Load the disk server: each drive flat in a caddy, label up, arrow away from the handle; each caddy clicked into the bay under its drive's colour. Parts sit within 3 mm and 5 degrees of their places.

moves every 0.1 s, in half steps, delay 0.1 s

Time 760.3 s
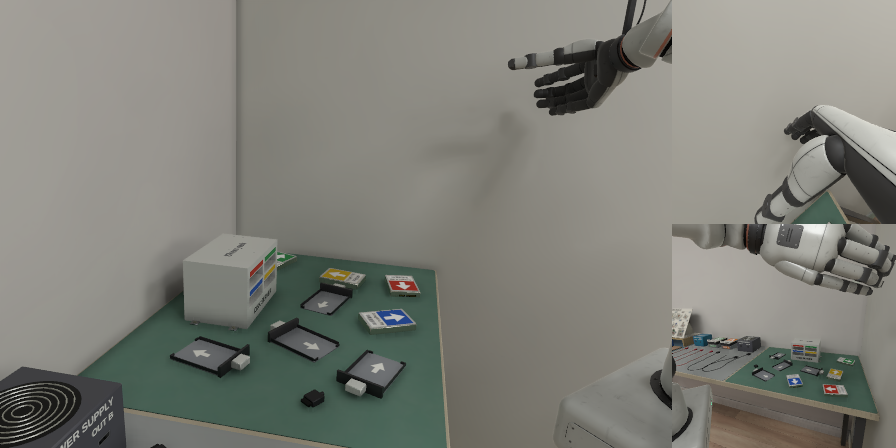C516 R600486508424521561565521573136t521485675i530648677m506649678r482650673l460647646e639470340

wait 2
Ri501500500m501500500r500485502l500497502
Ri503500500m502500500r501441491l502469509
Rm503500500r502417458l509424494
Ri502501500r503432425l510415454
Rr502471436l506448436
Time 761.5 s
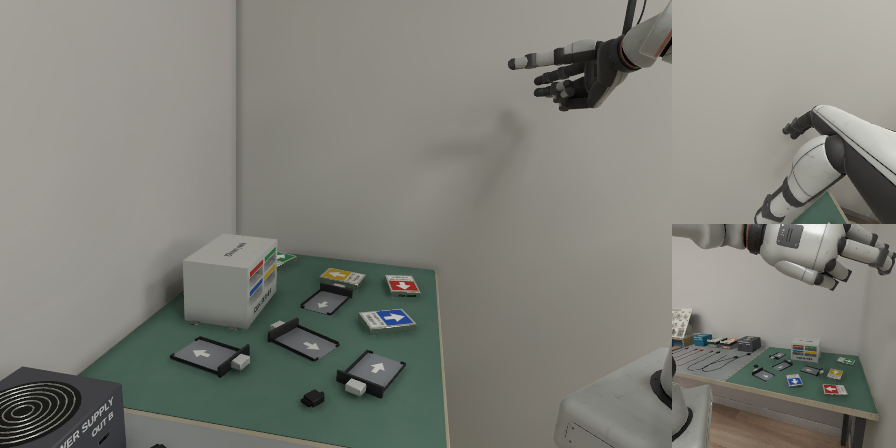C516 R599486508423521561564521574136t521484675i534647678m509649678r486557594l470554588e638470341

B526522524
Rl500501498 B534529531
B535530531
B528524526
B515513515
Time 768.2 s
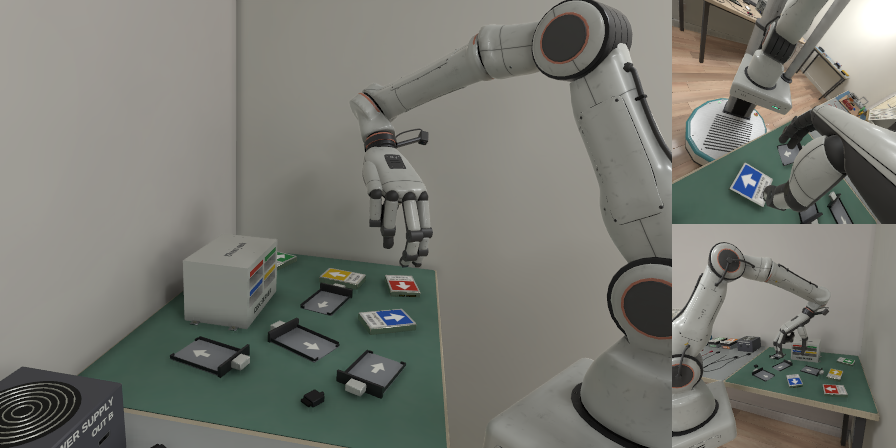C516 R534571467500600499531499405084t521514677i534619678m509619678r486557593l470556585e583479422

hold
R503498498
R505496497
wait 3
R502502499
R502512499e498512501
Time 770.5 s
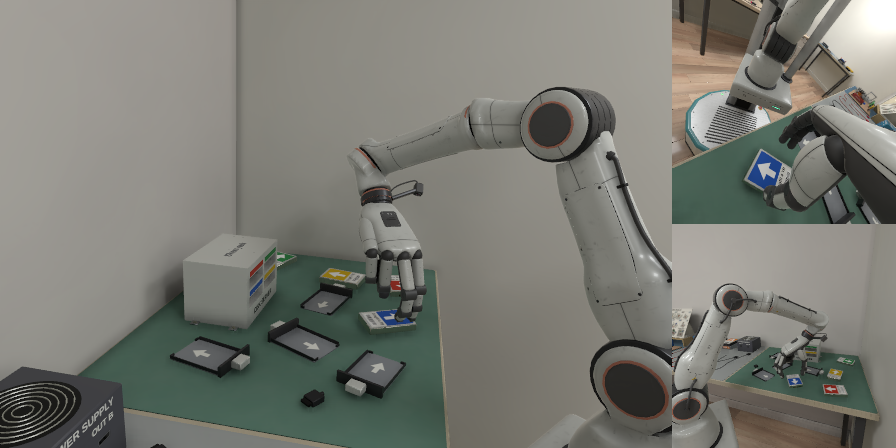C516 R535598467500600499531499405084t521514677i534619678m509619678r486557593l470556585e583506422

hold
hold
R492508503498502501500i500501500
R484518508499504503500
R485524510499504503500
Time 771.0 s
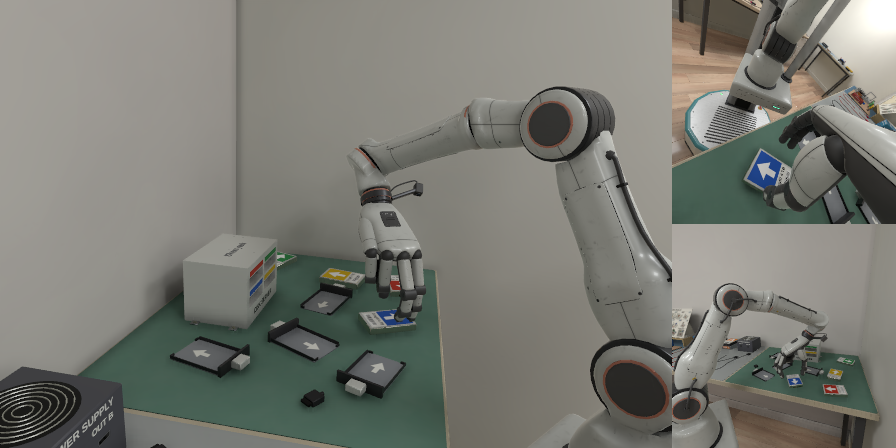C516 R533600468500600498530498405084t522514677i534619678m509619678r486557593l470556585e582508424

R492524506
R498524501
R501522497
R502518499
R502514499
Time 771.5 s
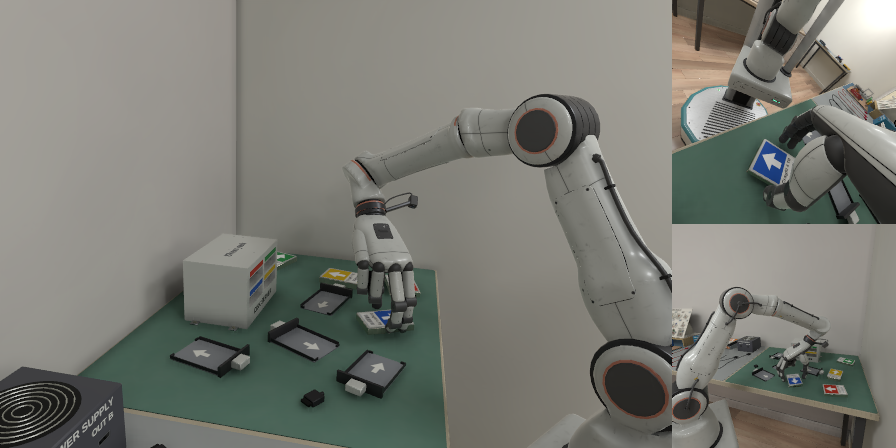C516 R531607469499600498528498404084t521514677i534620678m509619678r486557593l470556585e580509426

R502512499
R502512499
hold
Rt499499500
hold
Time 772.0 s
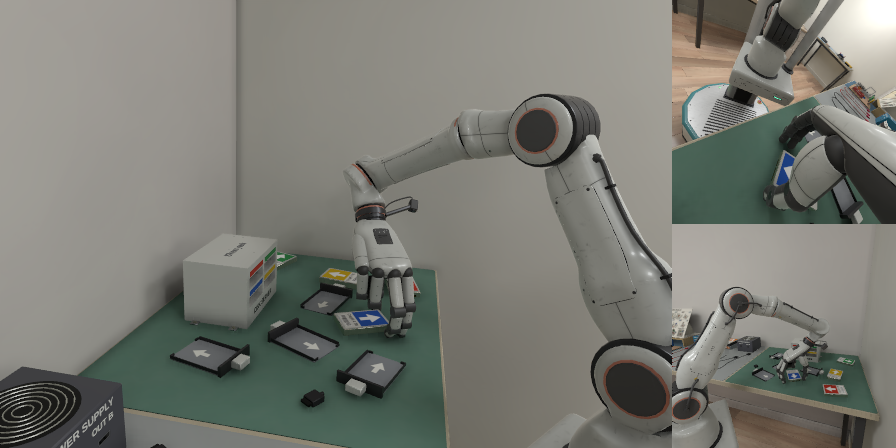C516 R531608469499600499528499404084t522514676i534619678m509619678r486557593l470556585e580509425

hold
R503494501t499499500
R502478499t499498500
R489462498498502501500t500499500
R475458495
R456472492500504500500t500501500
R443492490
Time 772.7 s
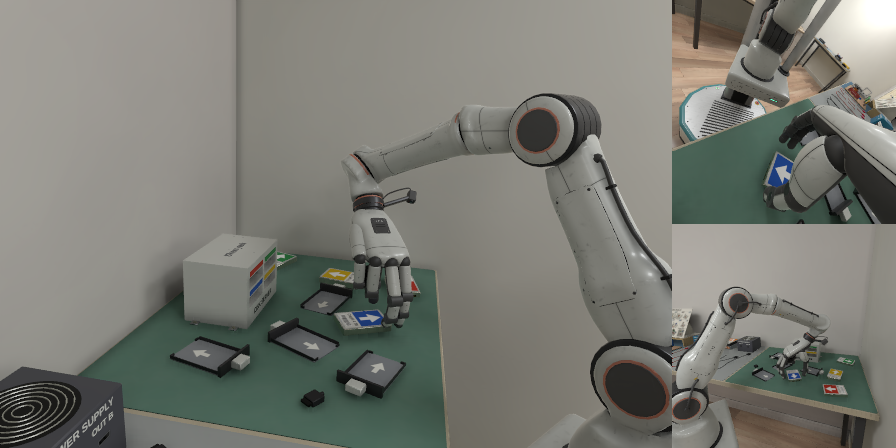C516 R527601468498600498527499404085t521513676i534620678m509619678r486557593l470556585e579510425

R454508493499504498500
R471516496
R489520498499502503500
R497524499
R503524501
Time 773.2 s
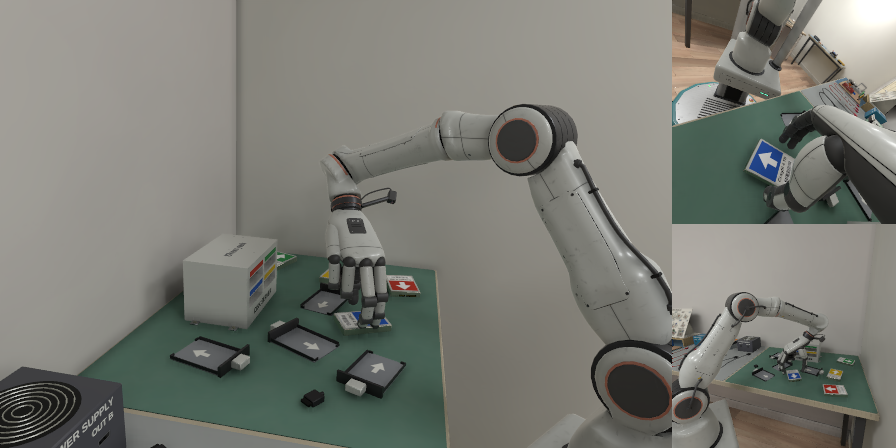C516 R518605467499600497524498403085t521513676i534620678m509619678r486557593l470556585e574513428

R502520499
R502510499
hold
hold
R502502499
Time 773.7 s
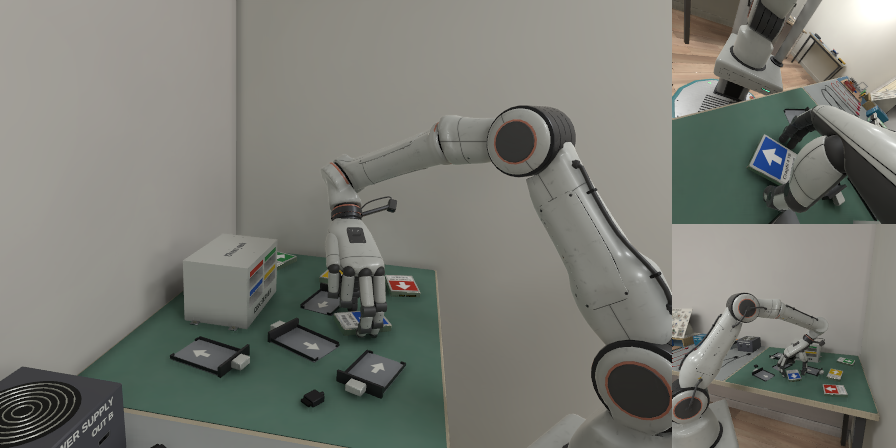C516 R518608467498600498524498403085t521513676i534620678m509619678r486557593l470556585e574513428

R502502499501500502500t500503500i500497500m500497500
Rt500509500i500492500m500492500
R503502498t500512500i500488500m500488500
Rt500512500i500488500m500489500
Rt500501500i500501500m500500499
Rt501504500i499502500m500501499r500500498l501500498
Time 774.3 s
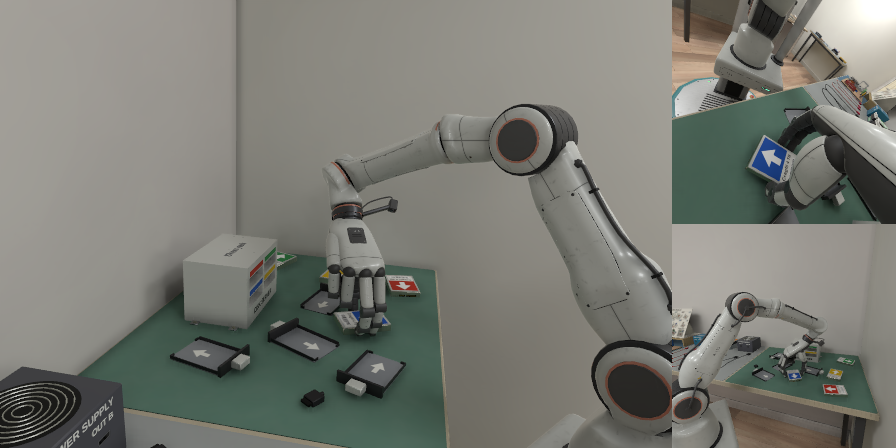C516 R518608467498600499524499403068t521521677i534610678m509609678r486557593l470556585e574513427

Rt501509499i499500500m500498499r500500496l501500496
Rt501510499i500498499r500500496
R502500499t501513498i500494499m500492499r500500496l501501496
R502484496500498500500t501512499i500493500r500500496l501501496
R503462491499496498500m500492499r500501496
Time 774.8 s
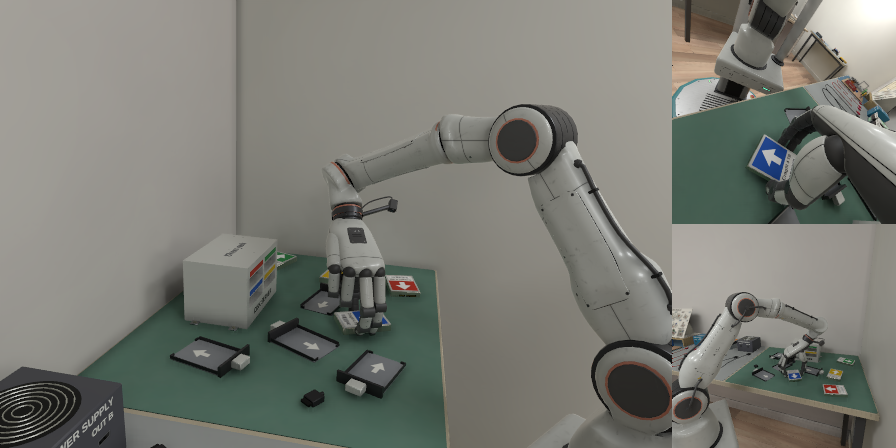C516 R518608467498600499525499403065t521523676i534610677m509610678r486557588l470556580e574513427

R505434475499488498500t500512499r500501496l500501497
R507424457497480499500r500501496l500501497
R509444438497472499500r500501496l500501497
R511472427499466498500
R511490420498464497500r499502498l500501498
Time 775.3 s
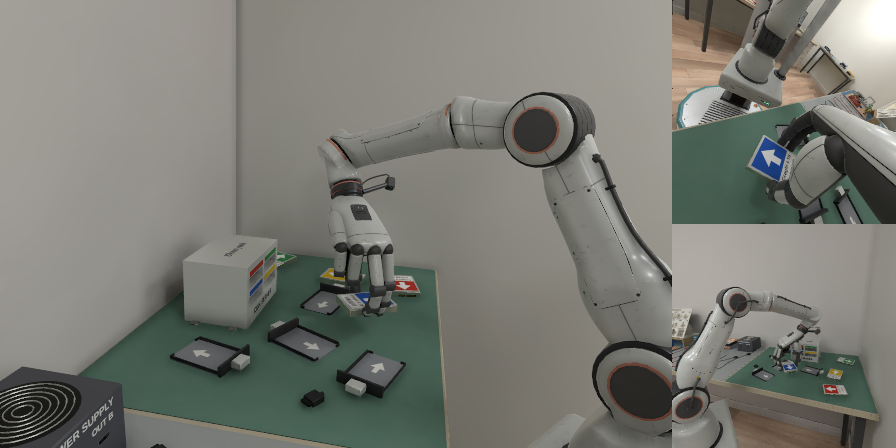C516 R519594456498600498542499409065t521523677i534609678m509610678r486558582l470558575e578507417

R511496420497462495500
R510500423497462495500
R511500420496464498500r500502498l500500499
R513498419496464498500
R512498424498464497500
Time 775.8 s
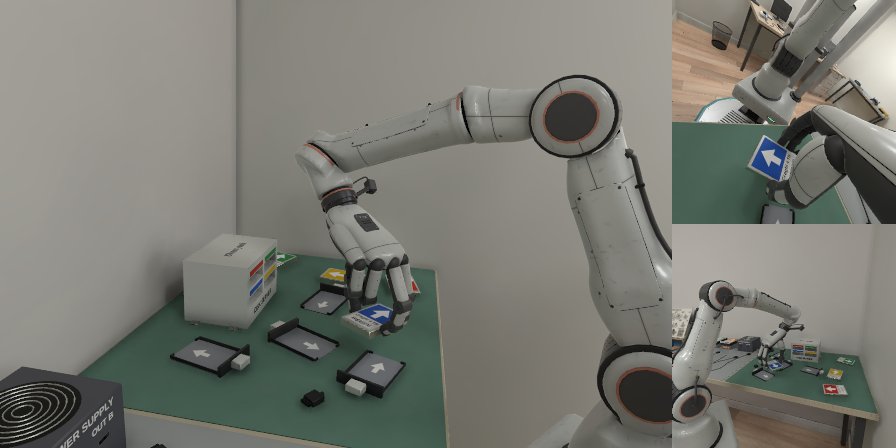C516 R522593435501600496570497429065t521523677i534609678m509610678r486561580l469559573e581502405

R510498433498468497500
R508498444498474497500
R507498464496482498500
R504498478496490498500
R503498491
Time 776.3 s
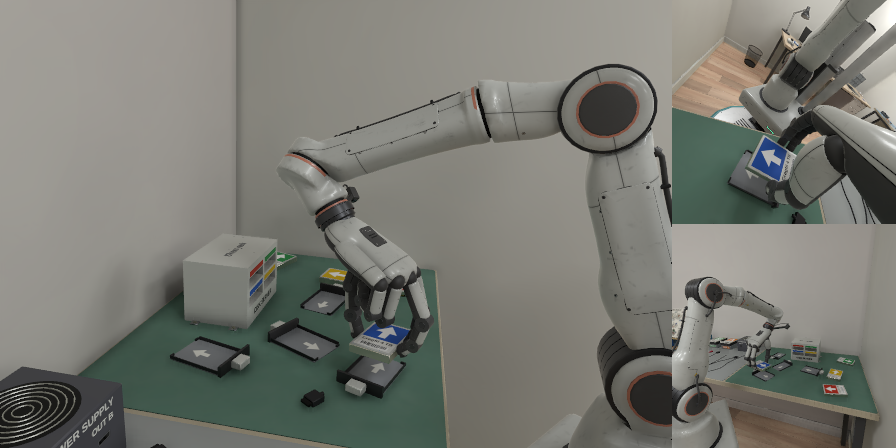C516 R524593420504600495586495449065t521523677i534609678m509610678r486561579l469559572e583500400

R502500496
hold
R503498501
hold
R502498499500498500500
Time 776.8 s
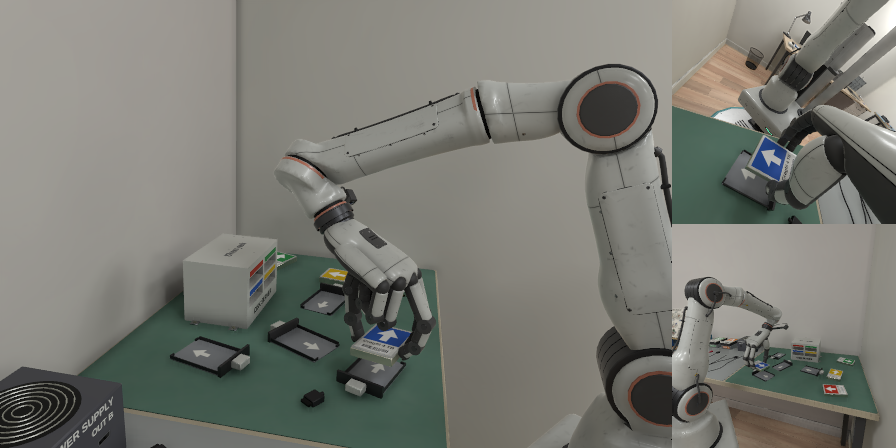C516 R524593419504600495586493449065t521523677i534609678m509610678r486561579l469559572e582501400

R502498499
hold
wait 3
R502498503
hold
R503498501
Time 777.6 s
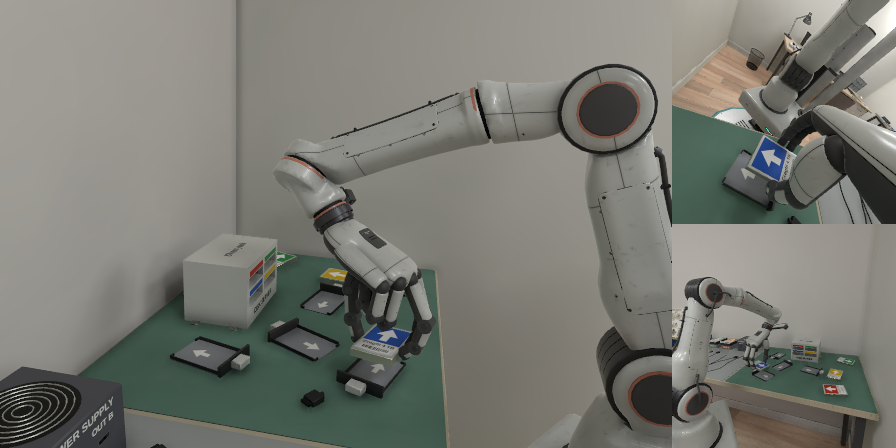C516 R524593419505600495586493450065t521523677i534609678m509610678r486561579l469559572e582501400

hold
hold
R500512510500502500500
R495528518499502498500
R493536522498502497500
R495536521499502496500
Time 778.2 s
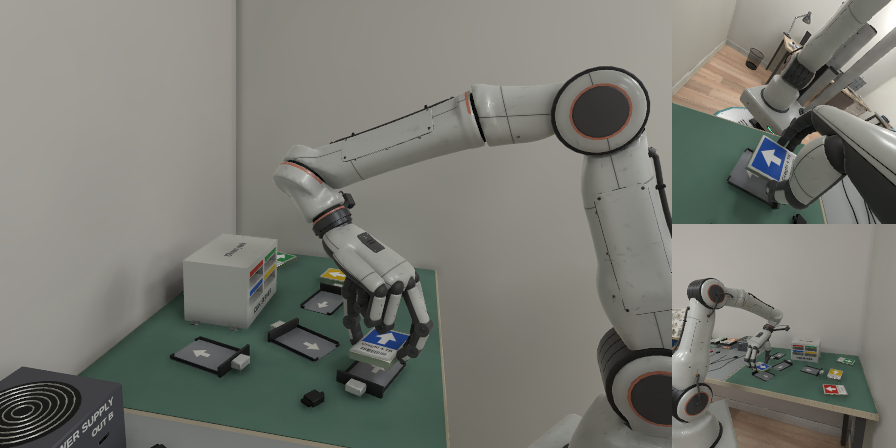C516 R523597422506600494586492449065t521523677i534609678m509610678r486561579l469559572e578502402

R497530514
R501522504500500500500
R501514497
R498508494
R497504495
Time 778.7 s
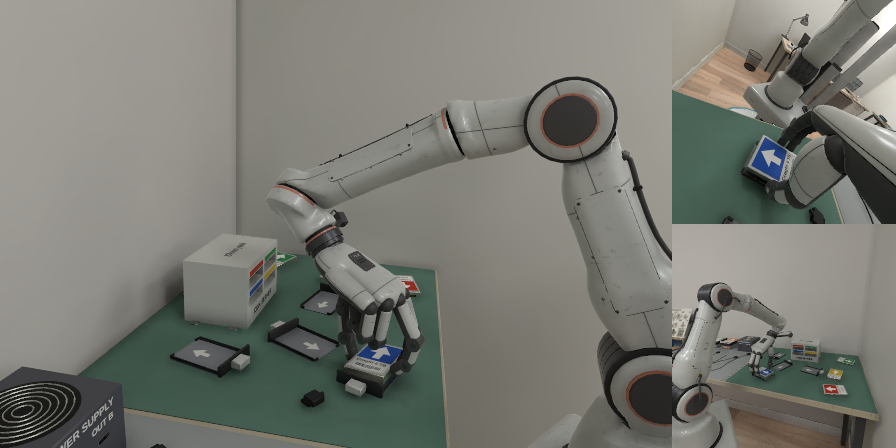C516 R522605424508599494585490448065t521523677i534609678m509610678r486561579l469559572e574504404

R498504497
R498502501
R499502503501500502500
R501502502502500506500
R504504499504500509500
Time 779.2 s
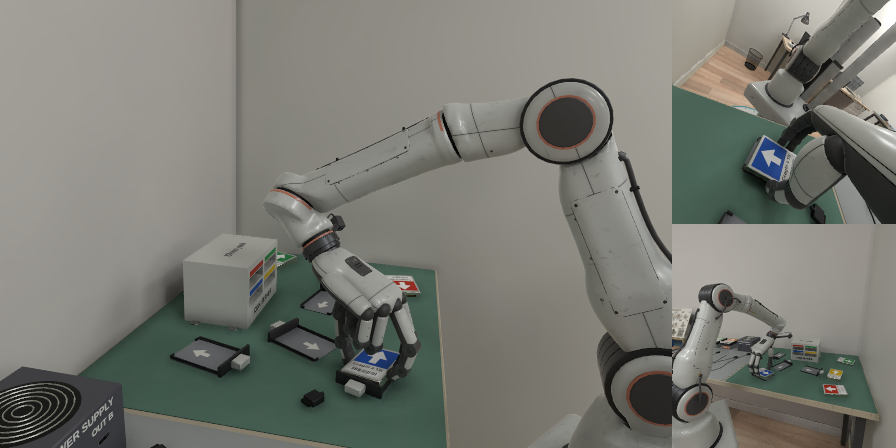C516 R521606423507600494585491448065t521523677i534609678m509610678r486561579l469559572e574504404

R506504498505500511500
R505504497504500509500
R503502498503500505500
hold
hold
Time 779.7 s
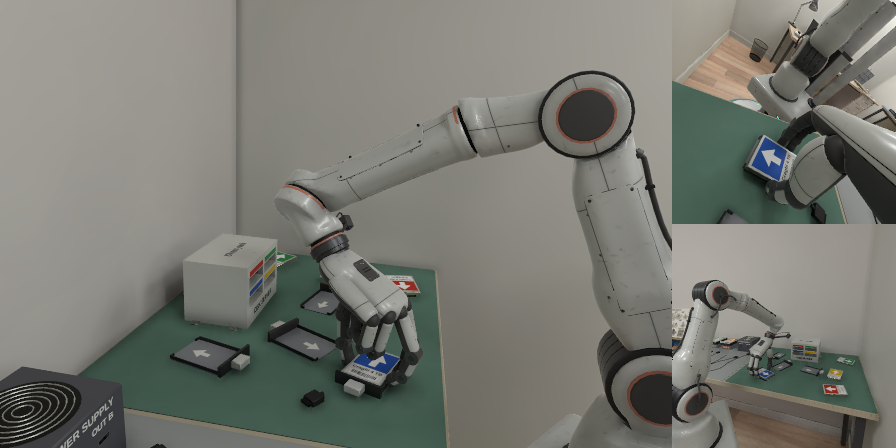C516 R521607423500600498585499448065t521523677i534609678m509610678r486561579l469559572e578502402

Rt500509499i500497499m500494499
R501500502t500503500i500499500m500498500
R501498502t500499500i500501500m500501500
R502498499t500499500i500501500
R495496489500502500500t500498500i500502500m500502500
R490496478500504500500t500498500i500503500m500502500
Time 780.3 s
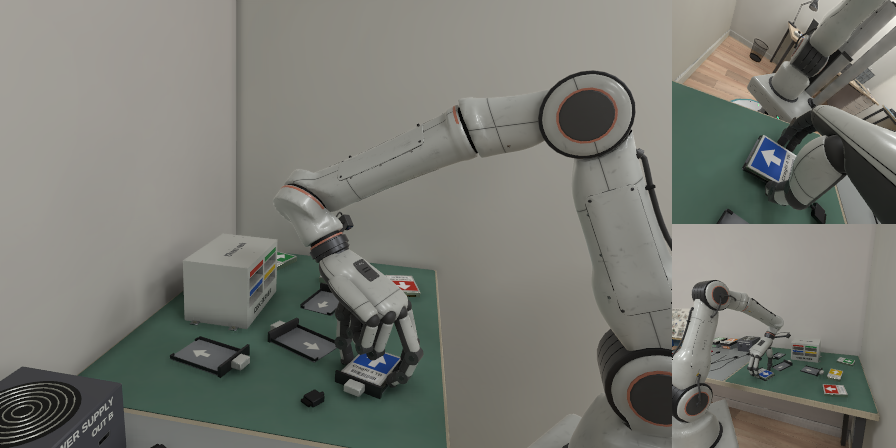C516 R520607422500600498585499447069t521521677i534611678m509611678r486561579l469559572e578503402

R484496470500506500500t500495500i500506500m500506500r500499502l500499502
R482498466498508501500t500491500i500510500m500510500
R483498468499508503500r500497508l501498507
R485500471499510503500r500498506l501499505
R489502476498510501500r500496506l502497505
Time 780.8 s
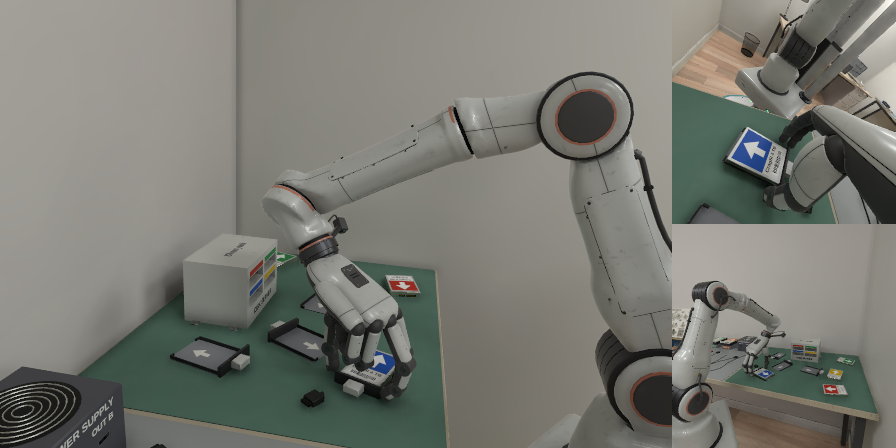C516 R515607414500600498581499441089t521512677i534621678m509622678r486558586l469557578e576503400

R491502480498508501500r500498505l501498504
R495500489l501499505
Rr500500503
Rr500501502
Rr500501502
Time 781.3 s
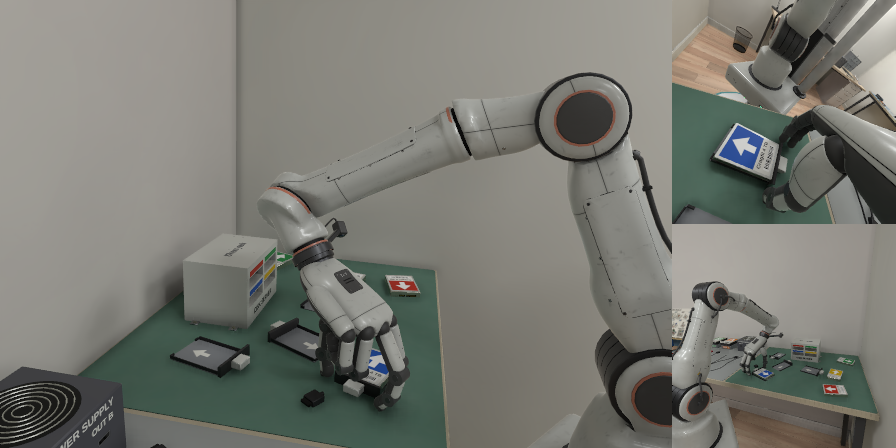C516 R514608411500600498579499439089t521511677i534621678m509622678r486556592l470555584e576503400

R503498501500502500500t500503500i500498500m500497500
Rt500508500i500492500m500492500
Rt500512500i500488500m500488500
Rt500511500i500488500m500488500
Rt500498500i500501500m500488500
